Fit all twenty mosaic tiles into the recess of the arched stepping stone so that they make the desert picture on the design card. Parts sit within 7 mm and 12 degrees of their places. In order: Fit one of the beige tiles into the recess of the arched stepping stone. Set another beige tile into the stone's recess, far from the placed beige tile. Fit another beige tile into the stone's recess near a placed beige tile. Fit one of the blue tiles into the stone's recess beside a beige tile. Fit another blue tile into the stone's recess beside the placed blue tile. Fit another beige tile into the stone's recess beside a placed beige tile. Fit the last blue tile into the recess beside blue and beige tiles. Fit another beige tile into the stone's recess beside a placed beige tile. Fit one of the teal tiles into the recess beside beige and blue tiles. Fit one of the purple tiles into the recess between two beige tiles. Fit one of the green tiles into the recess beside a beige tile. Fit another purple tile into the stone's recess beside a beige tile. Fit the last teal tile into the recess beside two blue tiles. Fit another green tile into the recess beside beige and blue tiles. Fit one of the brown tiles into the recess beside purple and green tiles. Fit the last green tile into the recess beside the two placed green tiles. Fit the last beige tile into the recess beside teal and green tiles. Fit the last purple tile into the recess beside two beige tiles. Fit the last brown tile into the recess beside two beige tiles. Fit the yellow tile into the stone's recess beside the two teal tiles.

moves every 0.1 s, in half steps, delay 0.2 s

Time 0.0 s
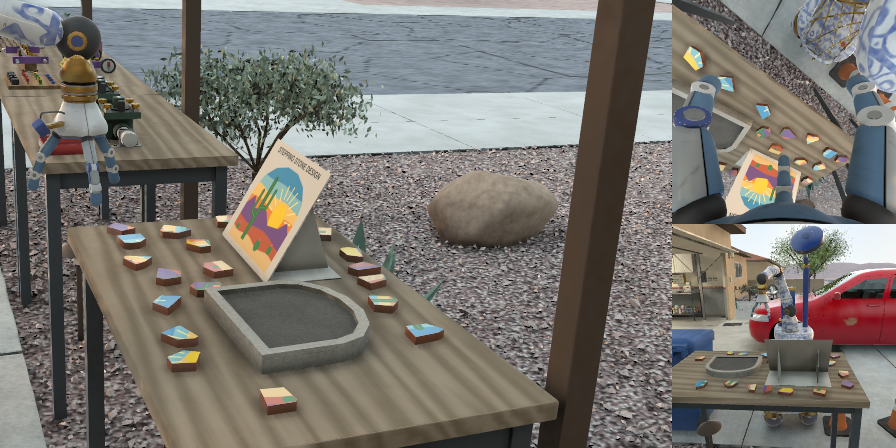C517 R396616648500600501449500586142t500418647i571541647m429541647e317541633

hold
R501498502t500506500i495497500m505497500
R503498503t500512500i490494500m510494500
R508494512t500511500i490494500m510494500
R513488524t500509499i491495499m509495499
R519482538t500506500i491495500m509495500
R523478548498498499500t500505500i490495500m510495500
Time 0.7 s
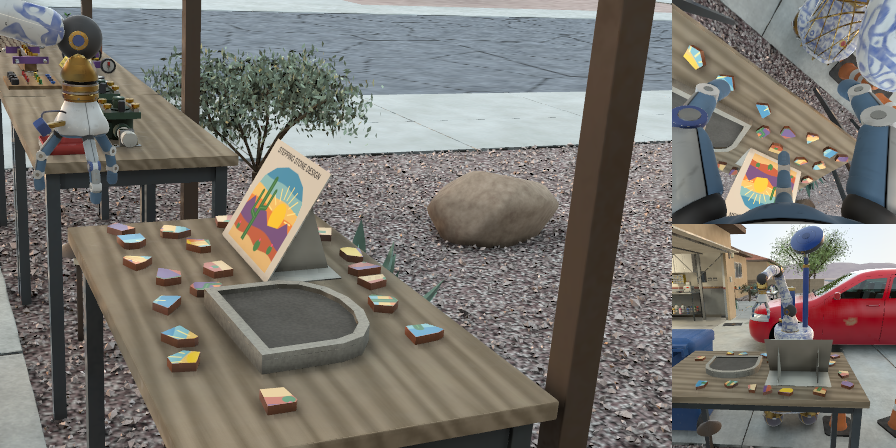C517 R398615649500600501449500586123t500430647i560535647m440535647e318540635

R526476551497496497500t500506500i490494500m510494500
R525474553497496497500t500507500i490494500m510494500
R524476551497494497500t500508500i490494500m510494500
R526476549496492495500t500508500i490494500m510494500
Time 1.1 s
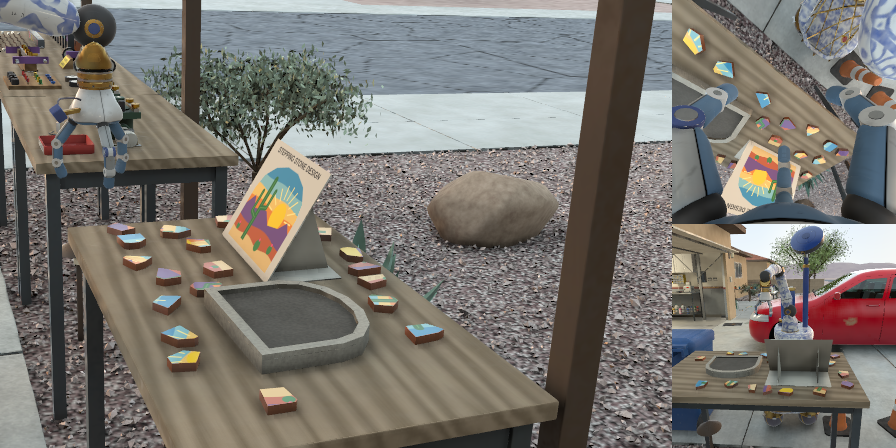C517 R402610659502600499447502585100t500438647i549528647m452528647e323540640

R526476549494490493500t500508500i496498500m504498500
R524476550492488494500t500508500i496498500m504498500
R524478551492488492500t500508500
R524478550492486492500t500504500
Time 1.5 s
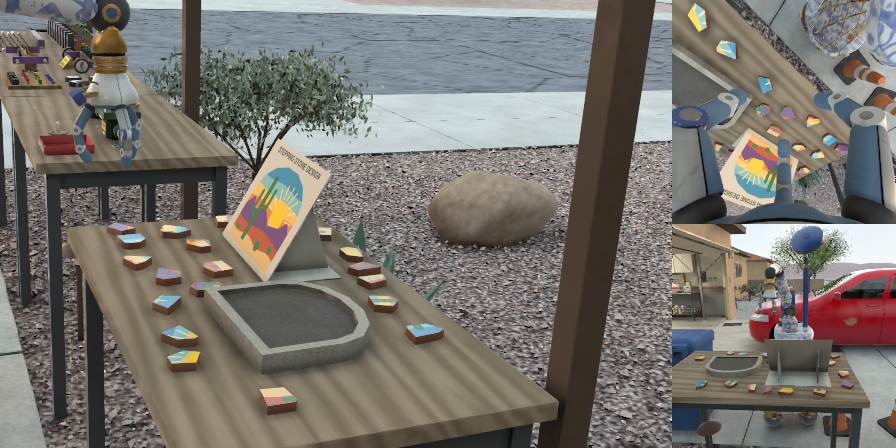C517 R407605670505600495442507581079t500448647i539523647m461523647e330540642

R523476548490486492500t500505500
R523476548487484491500t500503499i496497499m504497499
R524478550487484491500t500507499i490494498m510494498
R521478548487484491500t500502500i498499500m502499500
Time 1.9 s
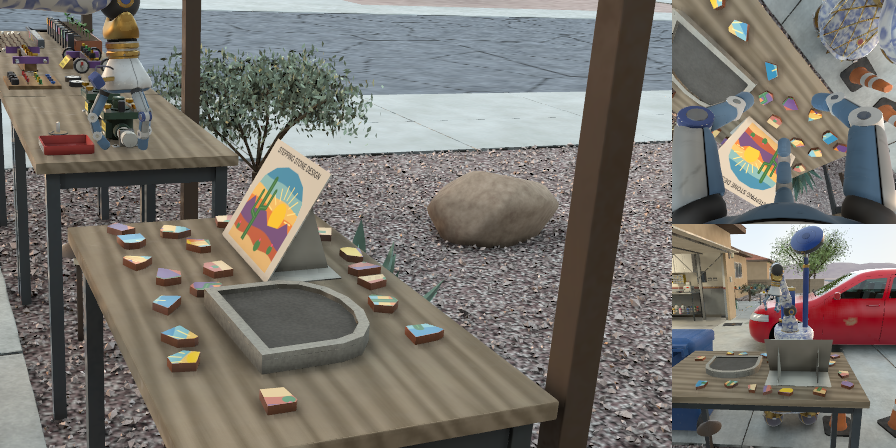C517 R412600680511599489435515574072t500455647i537522647m463522647e337542645

R523478548488484493500t500500501i504502501m496502501
R524478550490486492500
R524478550490488494500t500499500
R524476550490488494500i501501500m499501500
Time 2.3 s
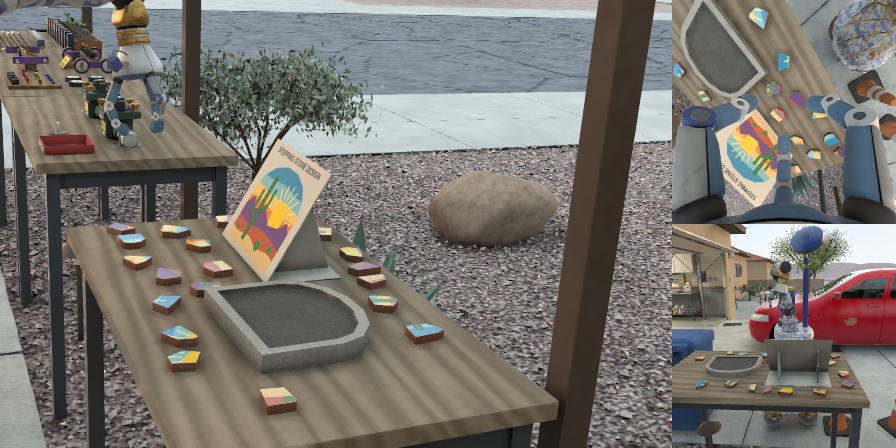C517 R417596690518597482428526565066t500458647i535520647m465520647e346545649

R524476551491490496500
R524476551493492496500
R524478551493492496500
R524476550495494497500
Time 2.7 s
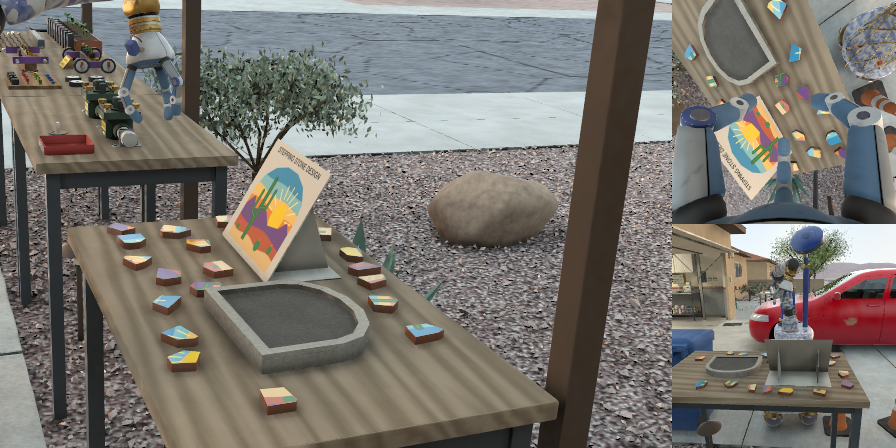C517 R423590702523595477424532556070t500457647i537521647m463521647e355550658

R526476549497496497500
R525480545
R519482538
R515484531
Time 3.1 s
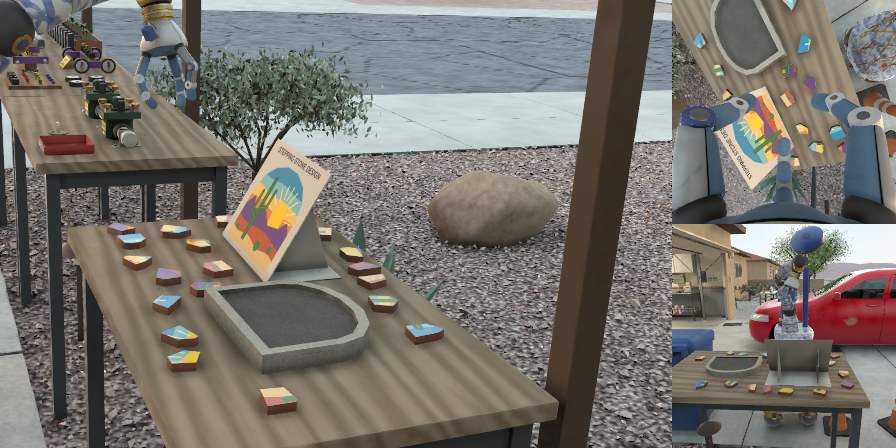C517 R427586711525594475423535553070t500457647i537521647m463521647e363556670

R510488522
R506494513
R504498505
R502498501
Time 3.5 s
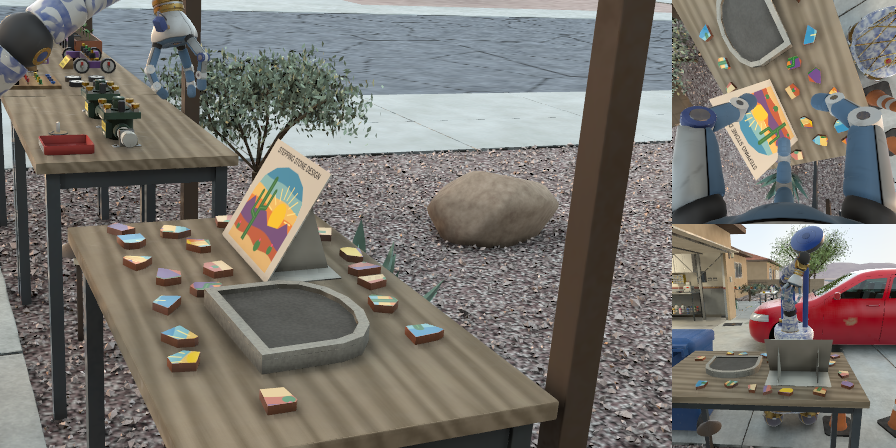C517 R430583717525594475423535553070t500457647i537521647m463521647e365560678

hold
hold
hold
R500500500
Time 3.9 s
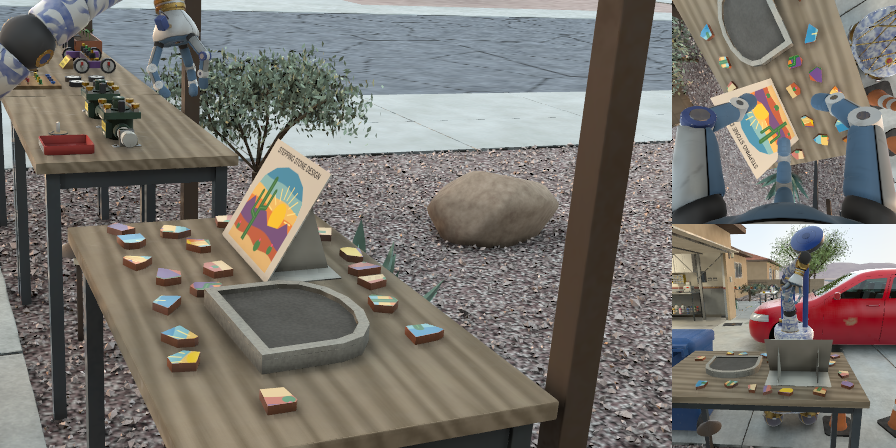C517 R431583717525593475423535553070t500457647i537521647m463521647e365560679

R500508500e497508503
R500522500e497522505
R500538500e499536502
R500550500e499542496
R499556498e500544492
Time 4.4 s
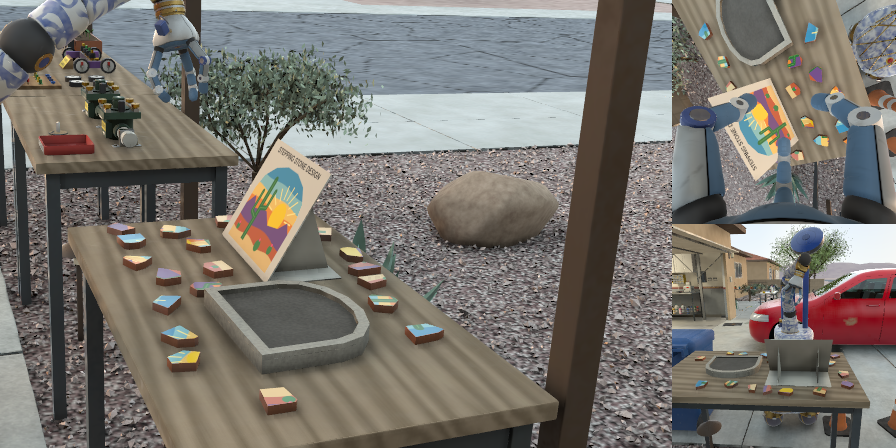C517 R431588717525593475423535553070t500457647i537521647m463521647e365564679

R498552499e501544496
R500550500e501546498
R500544500e501546502
R500544500e501546502
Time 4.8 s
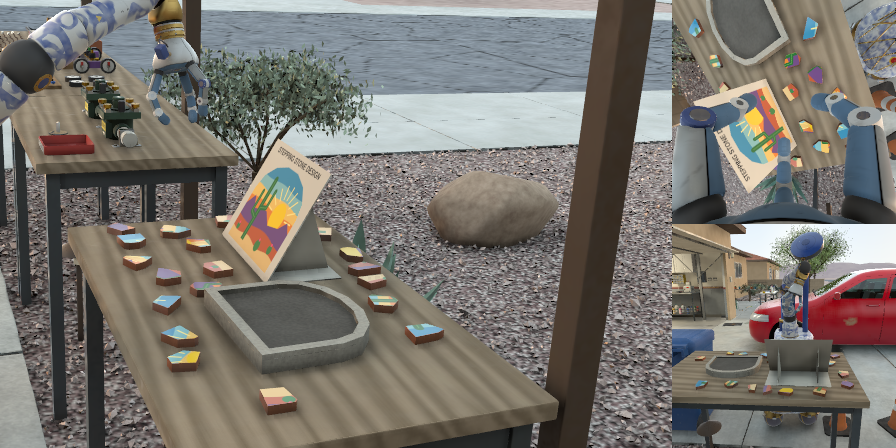C517 R431599717525593475423535553070t500457647i537521647m463521647e365574678

R500544500e500546500
R500544500e502546501
R500536500e500548508
R500520500e499538513
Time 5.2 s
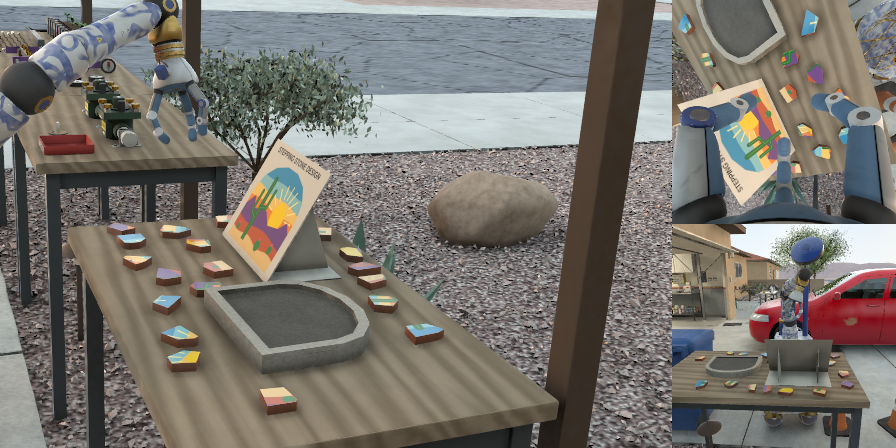C517 R431608717525593475423535553070t500457647i537521647m463521647e365583678

hold
hold
R499500498
hold
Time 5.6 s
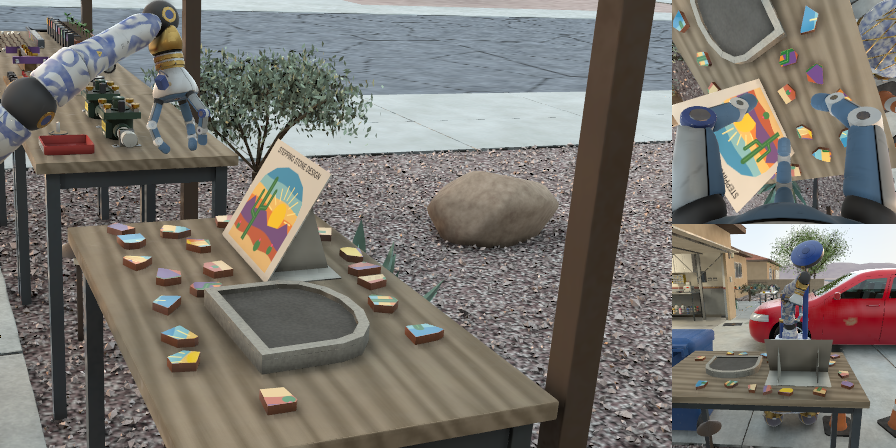C517 R431611717525593475423535553070t500457647i537521647m463521647e365588680

hold
B501499500
B505495499
B511488497
B518481494
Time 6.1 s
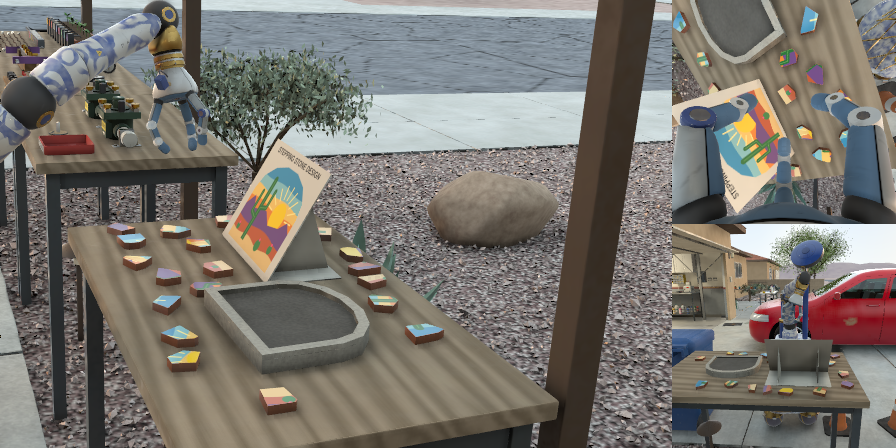C517 R431611717526593475423535553070t500457647i537521647m463521647e365588679

B524475492
B530470491
B534466491
B538462489
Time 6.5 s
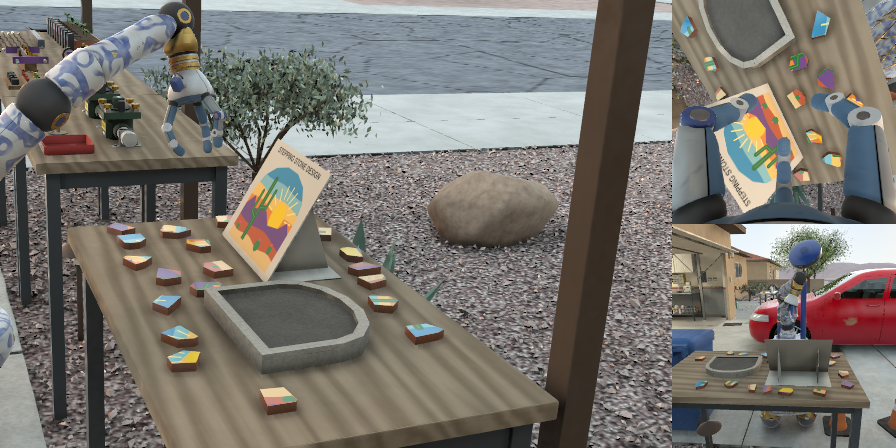C517 R443611711525593474424535554070t500457647i537521647m463521647e379588674

B541458488
B543455487
R500500500 B544454487
B544454487
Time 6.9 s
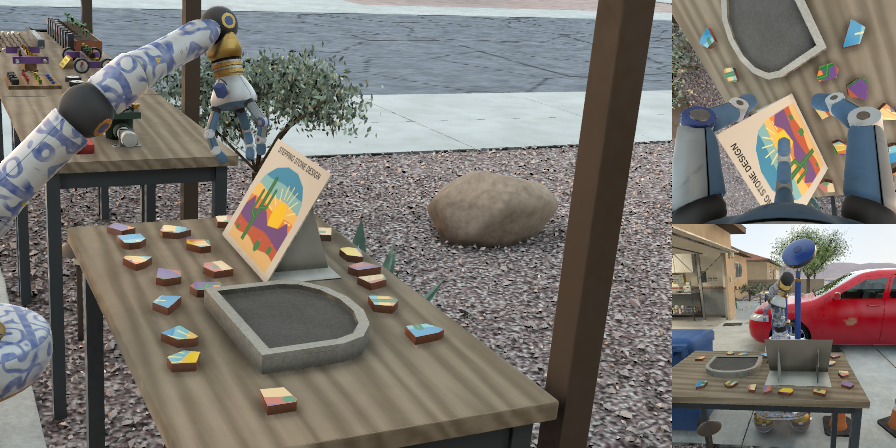C517 R468611701524593474426535557070t500457647i537521647m463521647e403588665

B544455487
B543457488
B539460489
B535464490
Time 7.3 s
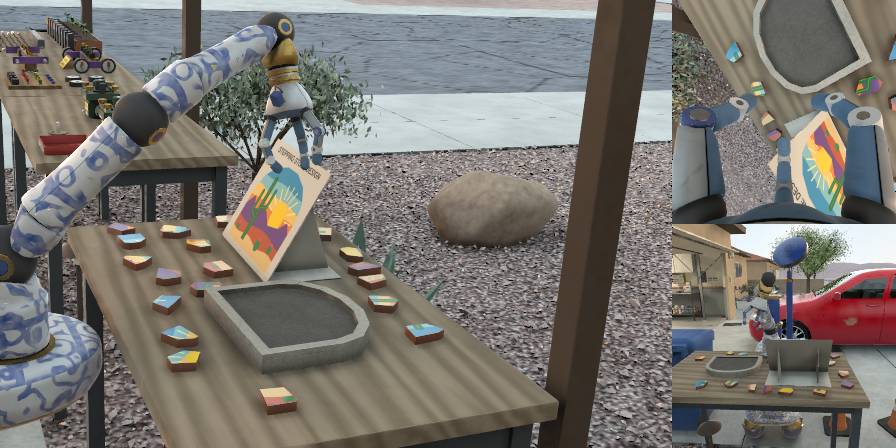C517 R499611685523593473428535560070t500457647i537521647m463521647e429588654

B531468491
B527473492
B521479494
B514485496
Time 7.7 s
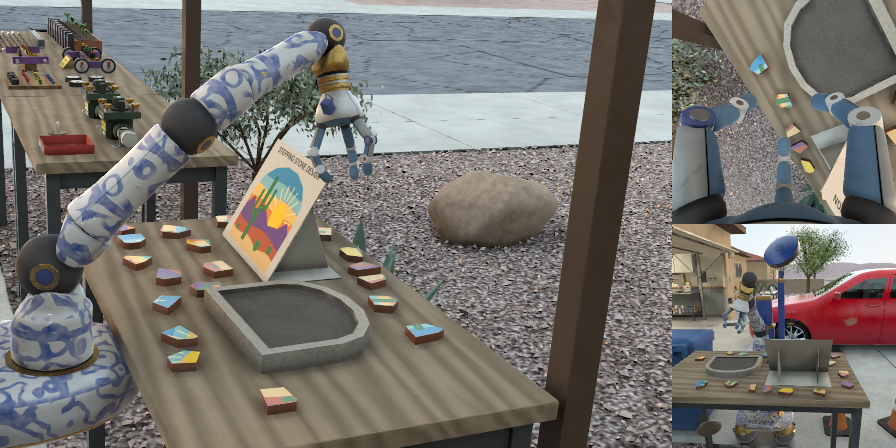C517 R516611676522593472430535562070t500457647i537521647m463521647e448588645

B507492498
hold
hold
hold
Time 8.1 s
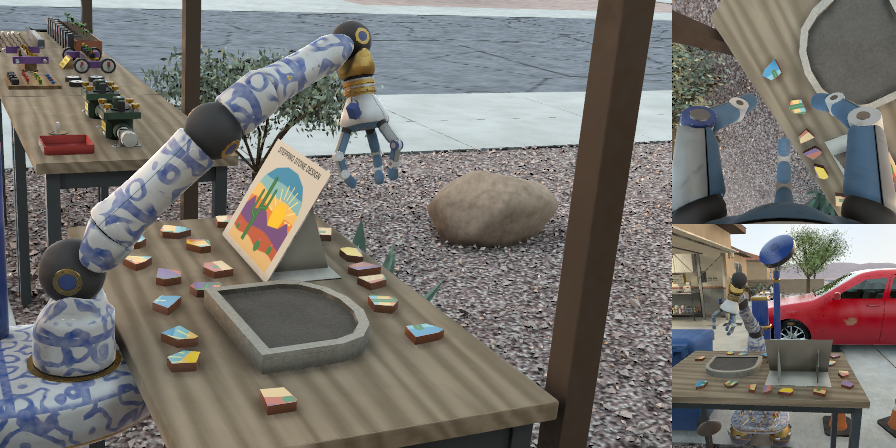C517 R524611671522593472430535562070t500457647i537521647m463521647e453588643

hold
hold
R497496503502502499500
R492490508509504495500
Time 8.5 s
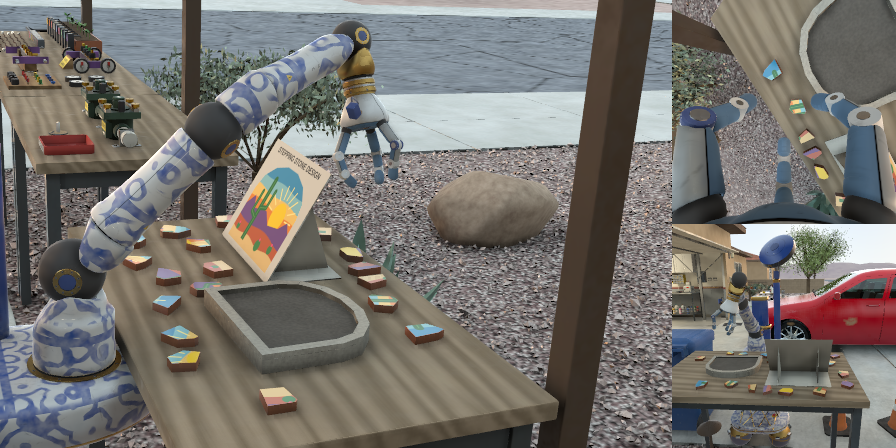C517 R523611672522593472430535562070t500457647i537521647m463521647e453588643

R484480517519508493500
R469468525528512490500
R454454537538516488500e467466453
R433442551544522486500e454460446
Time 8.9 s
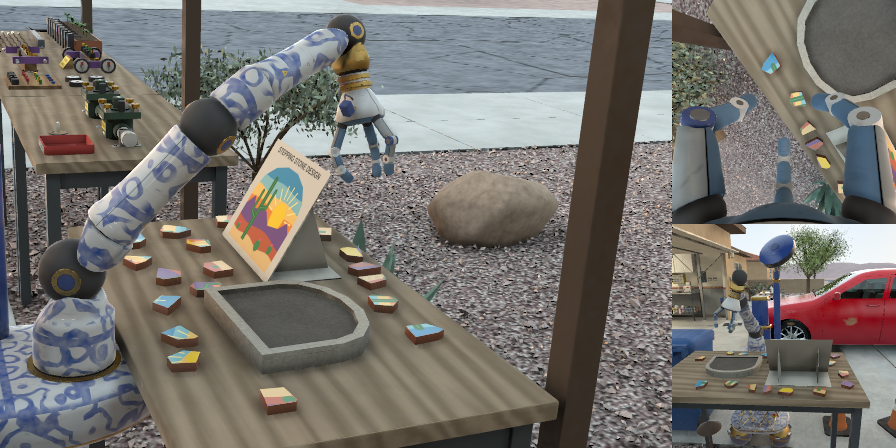C517 R520607675525595482435530570070t500457647i537522647m463521647e450584639

R410436566548526487500e440456448
R381434582551528490500e425454452
R350442597553530496500e412454458
R326462607549532505500e405456470
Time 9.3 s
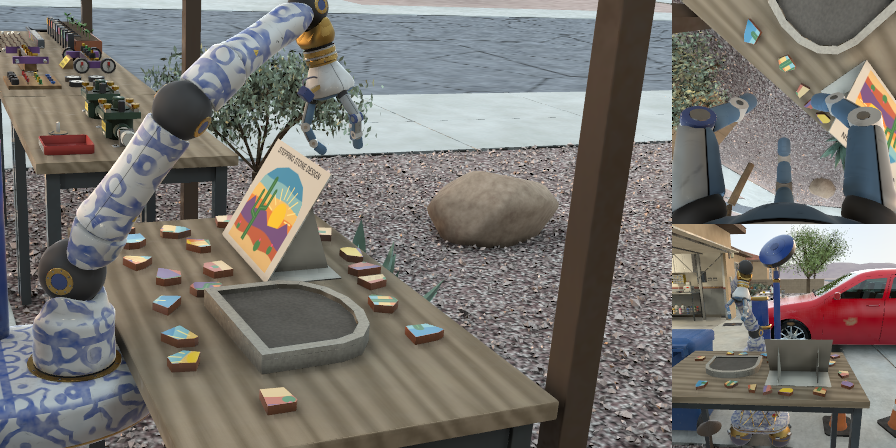C517 R502594689533594508452510587070t500457647i537522647m463522647e437575628

R309496614541534514500e401462487
R301538614532538520500e400470504
R301582608524542527500e404478520
R310624593513548534500e412484536
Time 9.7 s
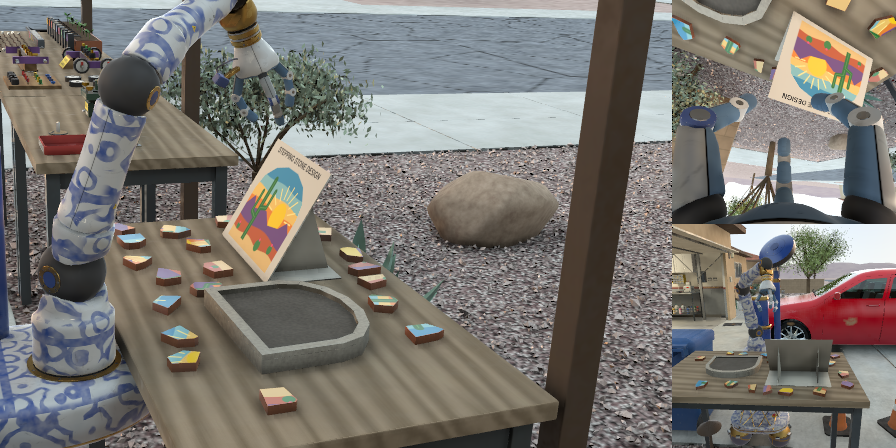C517 R463593713532591527476480595070t500457647i537522647m463522647e416567625

R331654571504554538500e426492549
R353674546496558540500e439498556
R378678523492558538500
R401668502486558533500
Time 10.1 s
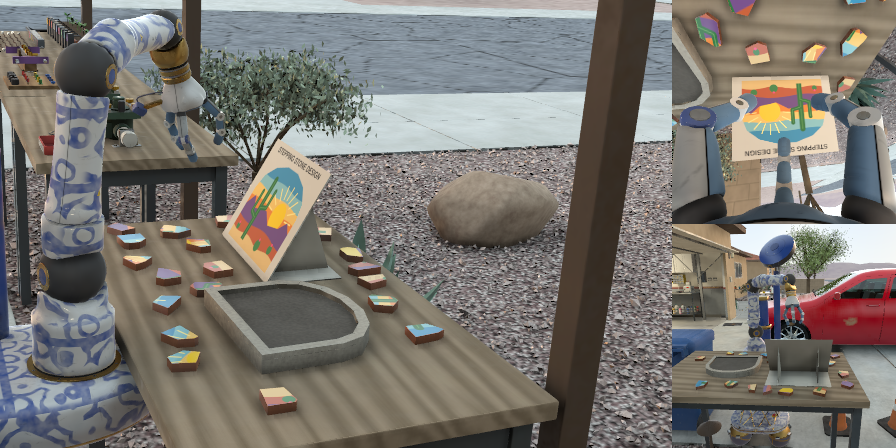C517 R427623728520596520519476595070t500457647i537522647m463522647e400565635

R420646487485554529500e479508551
R438622477485548523500e493508541
R456592475488538518500
R470560481491526513500
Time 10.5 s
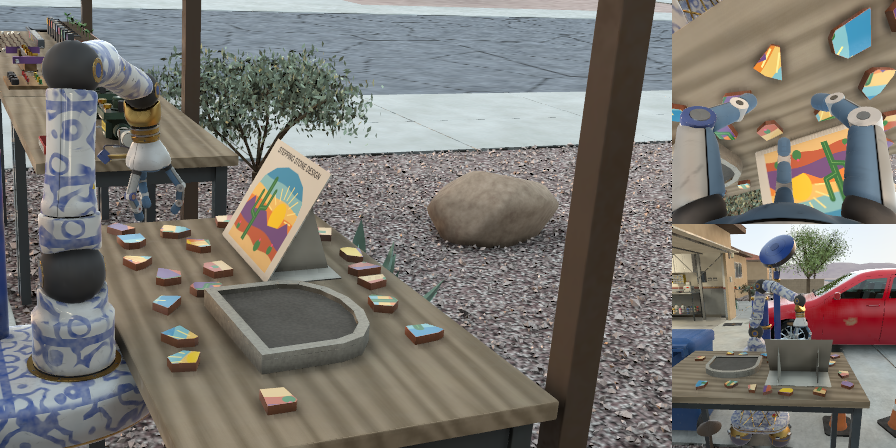C517 R409655726505600505558493581070t500457647i537522647m463522647e394567647

R485528490496514507500
R497508497
hold
hold
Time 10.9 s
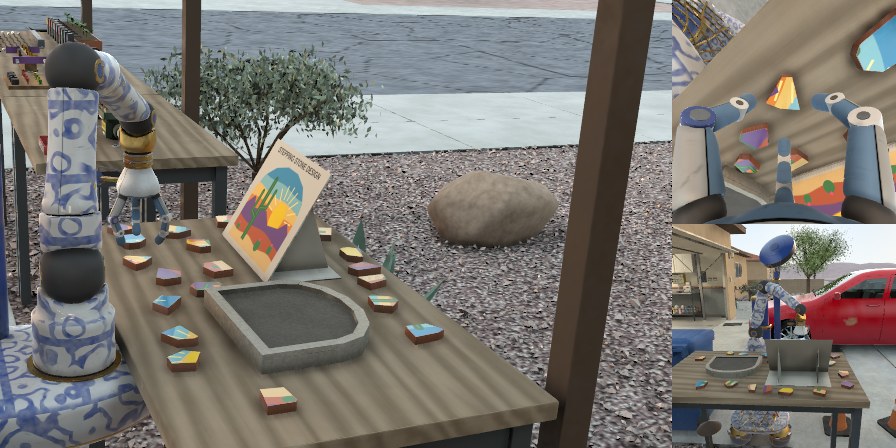C517 R405663723500600500568500574070t500457647i537522647m463522647e393567650

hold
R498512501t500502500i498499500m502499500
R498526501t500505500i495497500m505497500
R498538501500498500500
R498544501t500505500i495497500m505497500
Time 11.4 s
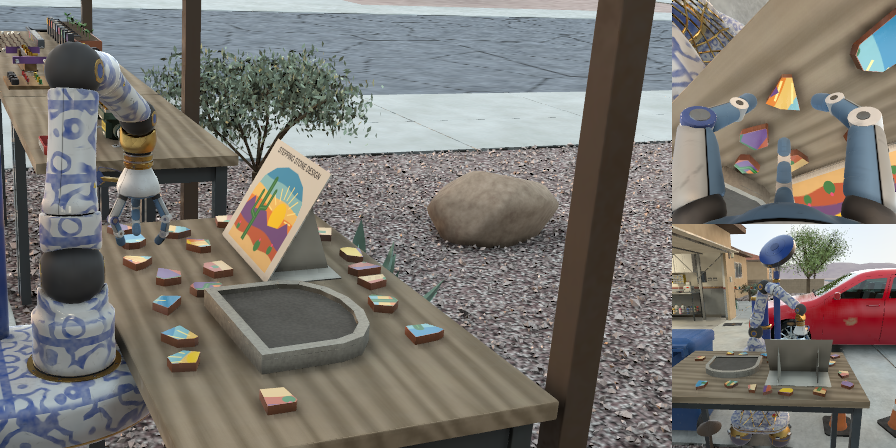C517 R405665723500600500568500574068t500458647i536521647m464521647e393568651

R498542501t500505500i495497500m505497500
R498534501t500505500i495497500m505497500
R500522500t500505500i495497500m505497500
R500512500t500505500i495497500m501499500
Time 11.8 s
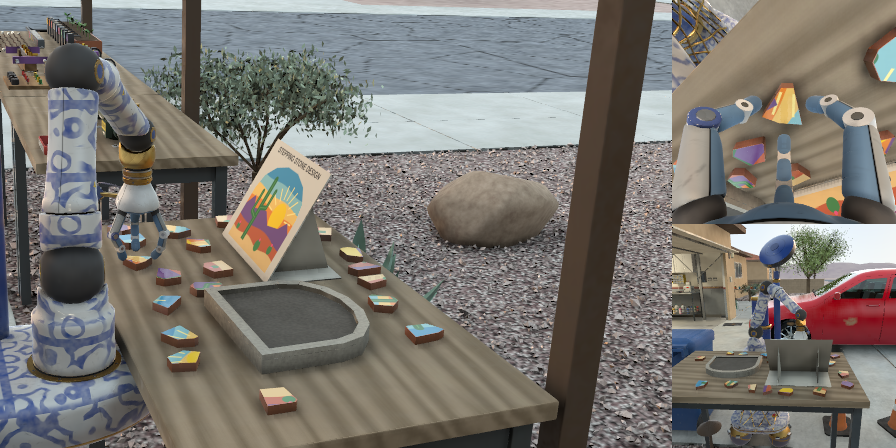C517 R404673724500600500567500574054t500465647i530518647m470518647e392569655

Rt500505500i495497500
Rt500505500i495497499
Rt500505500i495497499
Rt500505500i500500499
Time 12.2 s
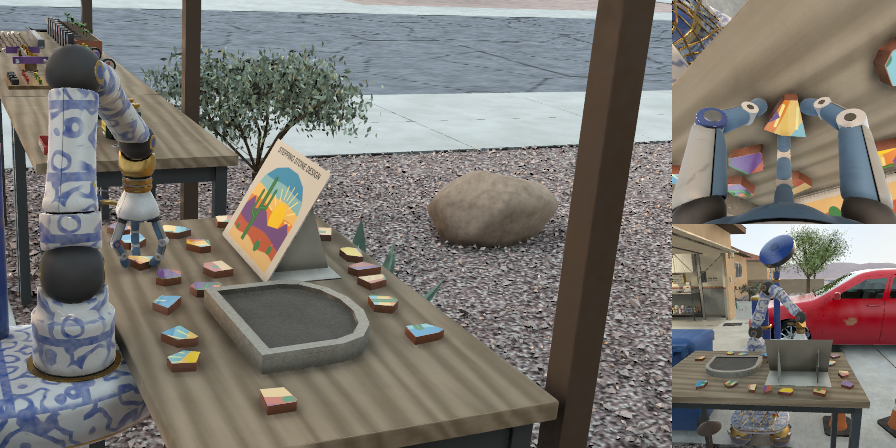C517 R404676724500600500567500574045t500471647i525514647m470517647e392569656

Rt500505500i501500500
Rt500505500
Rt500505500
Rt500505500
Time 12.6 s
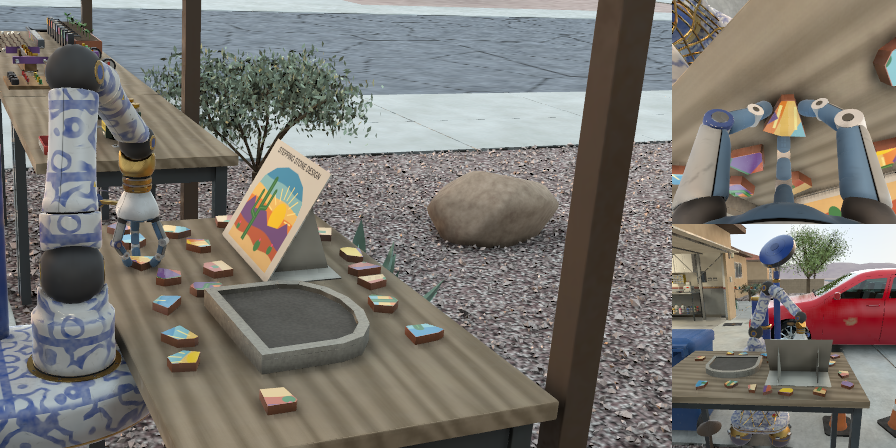C517 R404676724500600500567500574041t500477647i524514646m470517647e392569656

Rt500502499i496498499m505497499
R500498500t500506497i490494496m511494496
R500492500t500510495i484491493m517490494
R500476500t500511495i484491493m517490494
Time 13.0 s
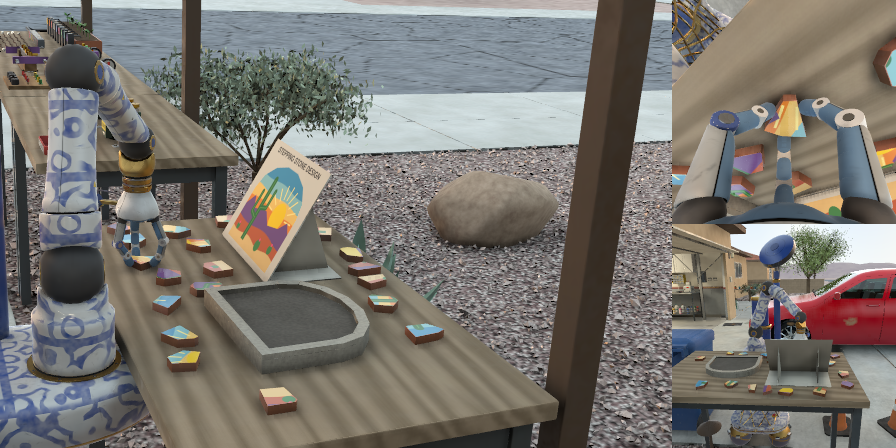C517 R404676724500600500567500574038t500480647i524514647m470517647e392569656

R501460498t500511495m516490494
R507444494i485492494
R513438488500502500500t500513494i483491492m518489493
R525446477500504500500t500515493i481490491m520488492
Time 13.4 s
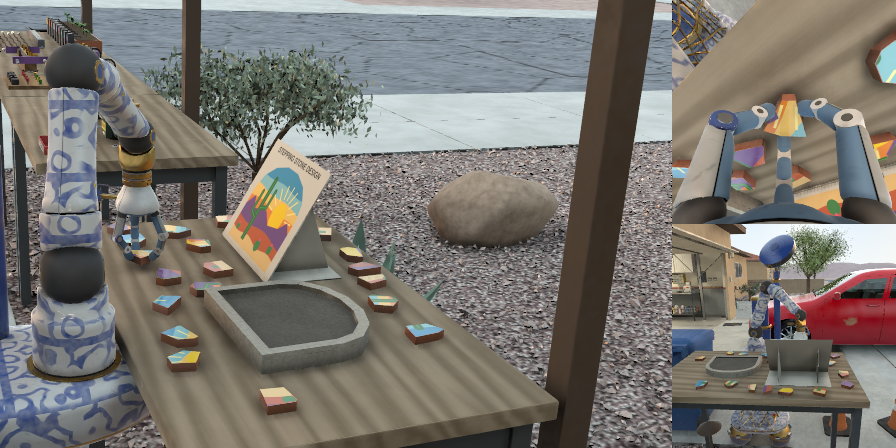C517 R404670723500600500567500574036t500481646i522512646m472516647e393568652

R536462465500506500500t500516492i479489489m522487490
R551480451498508499500
R563492442498510499500
R572498431498512499500m522486490
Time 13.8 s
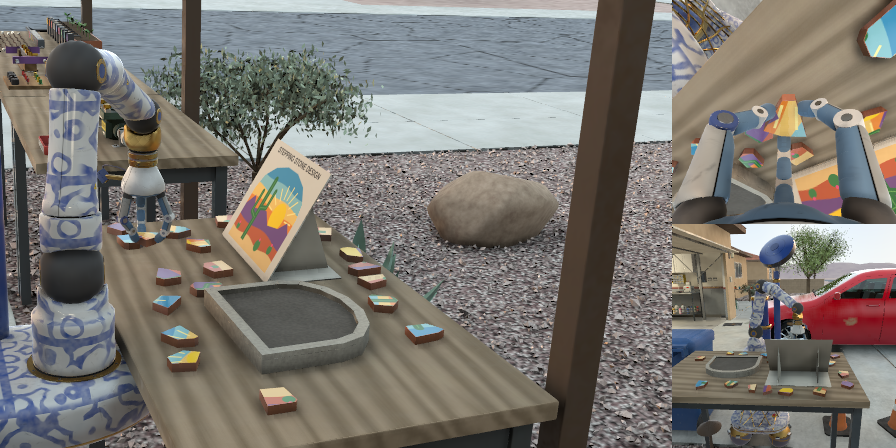C517 R410660718500600501569499572035t500481646i522513646m472516646e397566642

R579500425499514498500
R582500422499514496500
R584500419497514497500
R586500419497512497500
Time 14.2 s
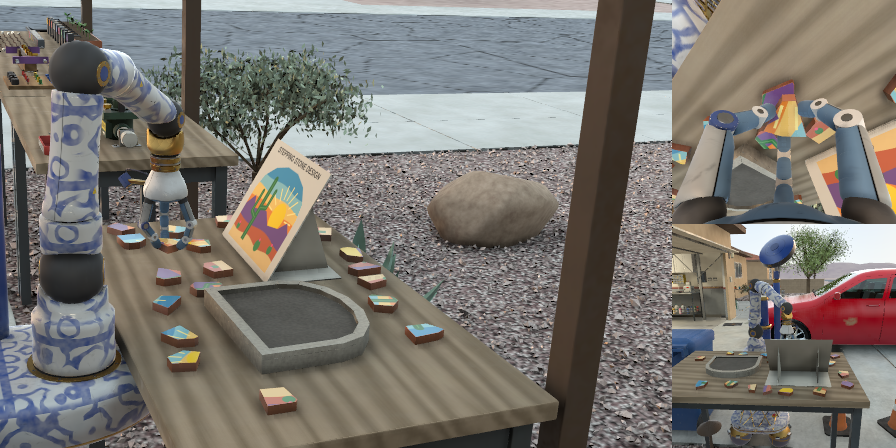C517 R426659703501600500576499566035t500481646i522513646m472516646e401565631

R584500421497512497500
R584498421497514497500
R584498421497514497500
R586500419497514497500e507502486
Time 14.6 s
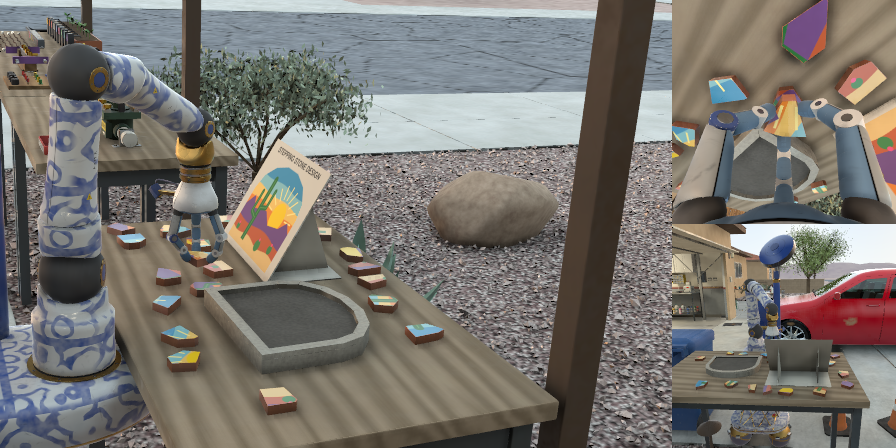C517 R444659687502600499581499558035t500481646i522513646m472516646e402565624

R586500421499514496500
R586500421499514496500
R584498421496514495500
R585500423496514495500
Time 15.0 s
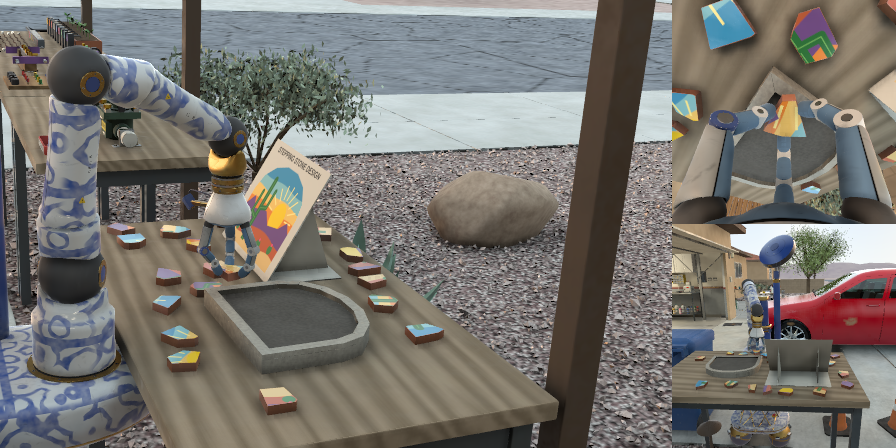C517 R462659670503600499587498550035t500481646i522513646m472516646e403565623

R583500424499512496500
R580500427499512496500
R575498432497512497500
R570498437497512497500
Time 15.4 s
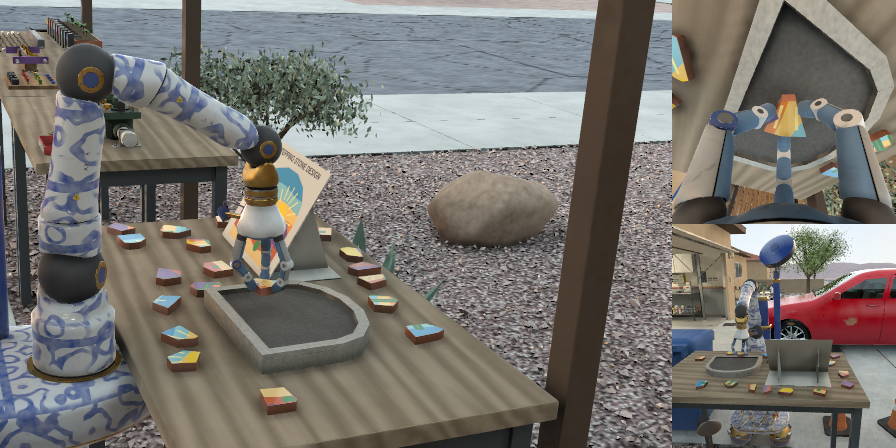C517 R481660652505600498591496540035t500481646i522513646m472516646e406565634

R567500440499510496500
R563500442499510496500
R558502445499510496500
R550506453499508496500e548520531
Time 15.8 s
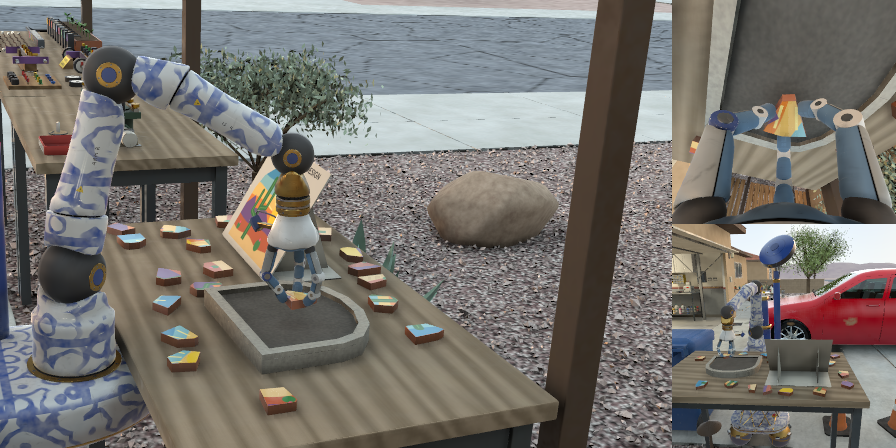C517 R494659641506600497594495534035t500481646i522513646m472516646e415569647

R538512465
R522512482499502498500
R508510492499502498500
hold
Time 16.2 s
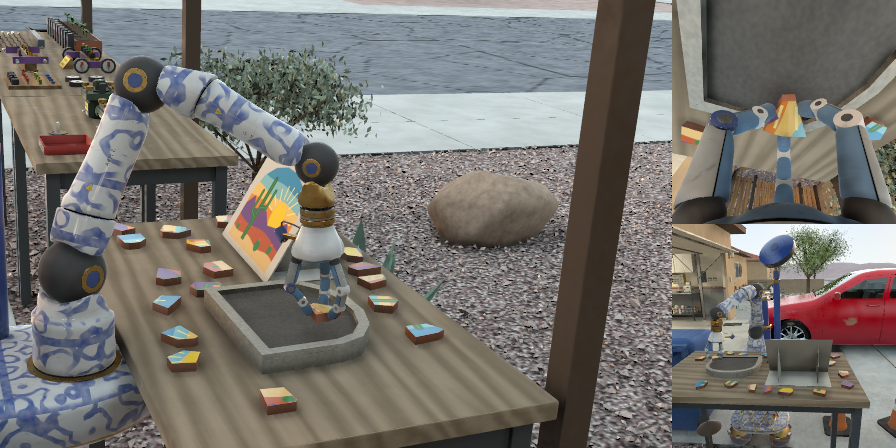C517 R503661632507600496595494529035t500481646i522513646m472516646e424573652

hold
R500500500
hold
hold
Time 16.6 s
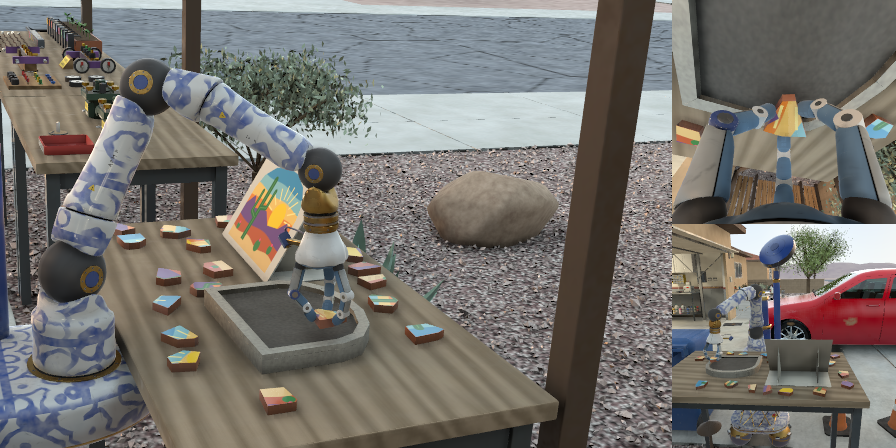C517 R504662631508600496596494529035t500481646i522513646m472516646e424573652

hold
R502502501498500499500
R506504500
R504506501498498499500
R504510499
R500516500
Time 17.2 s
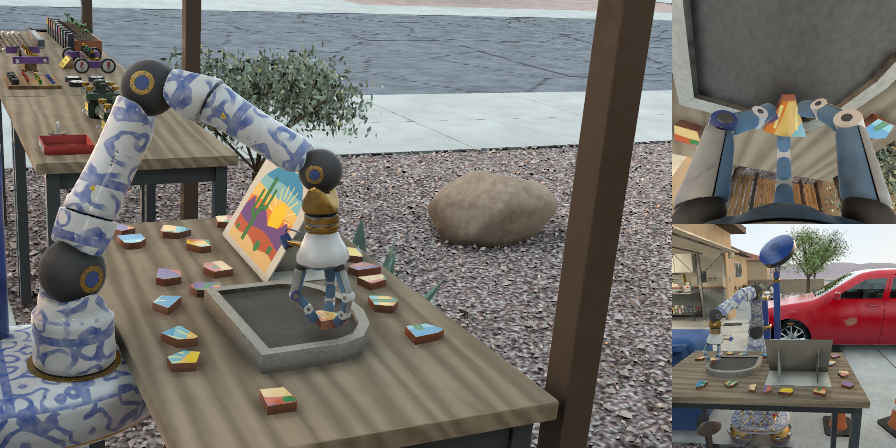C517 R505663631509599494595493529035t500481646i522513646m472516646e425573653

R500520500t500511495i486492494m515490494
R500518500
R500514500
R499510498
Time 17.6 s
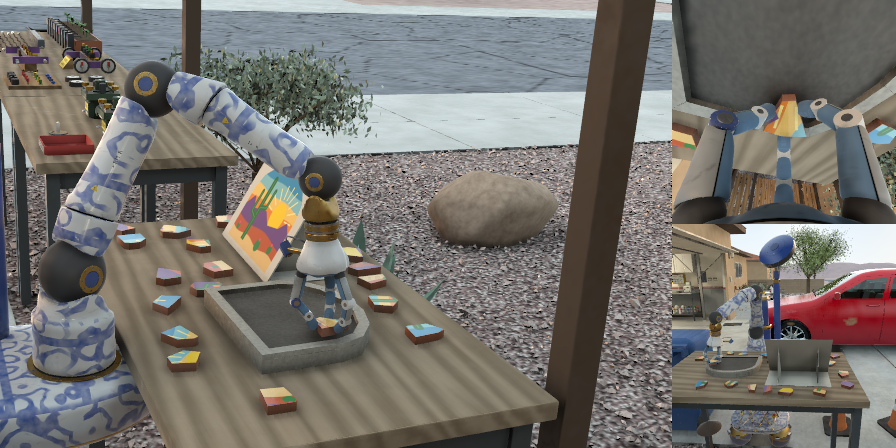C517 R505667631509599494595493530036t500481646i522513646m471516646e426574653

R499504498
R501500498
hold
hold
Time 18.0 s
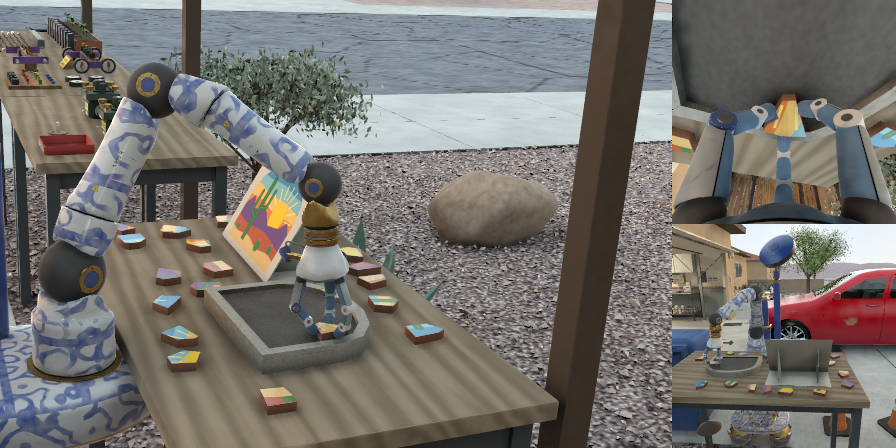C517 R505668631509599494595493530036t500481646i522513646m471516646e427574654

hold
Rt500506498i493496498m508495498
R500498500t500501500i499500500m501500500
Rt500499500i501500500m499500500
Rt500498500i501501500m499500500
R500496500t500498499i501501499m499501499
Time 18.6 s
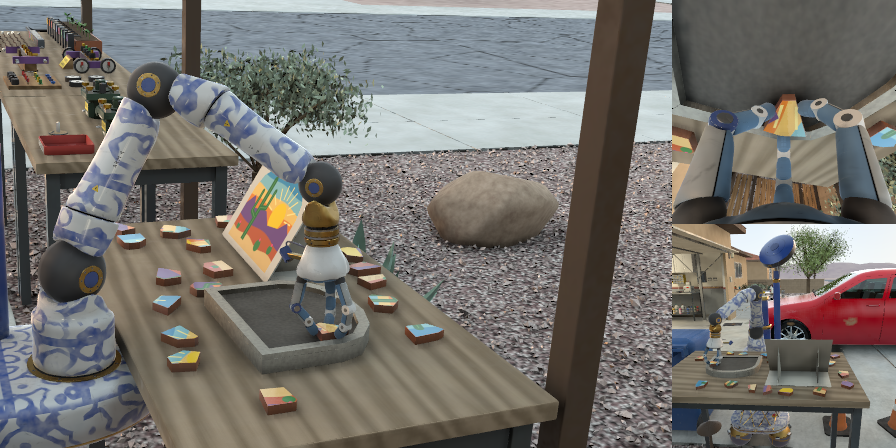C517 R505668631509599494595493530039t500479647i523514647m470517647e427574653

R500490500t500498499i502501499m498501499
R500480500t500488500i507504500m493504500
R499472502t500482500i512507500m489507500
R492472515t500479500i515509500m486509500
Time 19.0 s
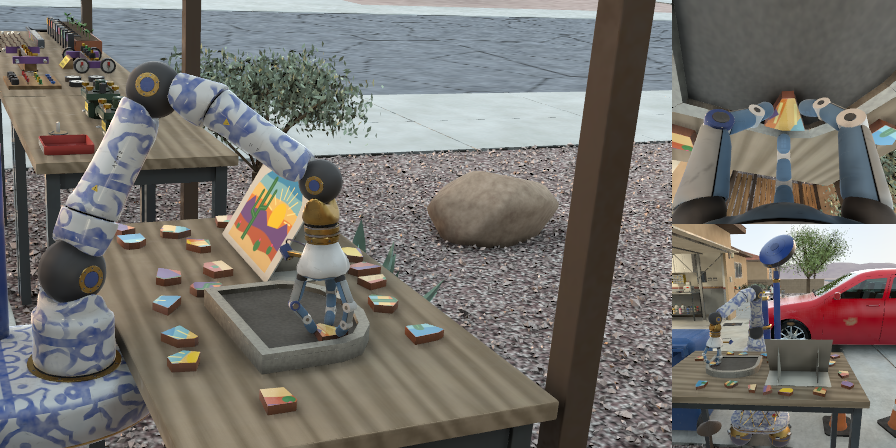C517 R505666631509599494595493530046t500474646i526515646m468518646e426574653

R483476528t500483500i514508500m487508500
R471484547501498502500i508505500m493504500
R461492564501496502500m498501500
R454498577501496502500m502499500e454488498
